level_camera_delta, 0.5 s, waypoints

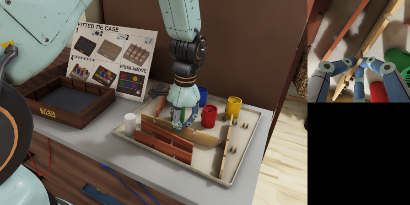R 90 444 575, 1 100 0, 47 0 88, 4, tips 0 -13 147, 8 5 146, -6 5 147. Base. Camera 488, 1 53 85, 100 -1 0

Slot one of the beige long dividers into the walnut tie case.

R500483500500500501540t500535475i463478463m536478461 B500500500
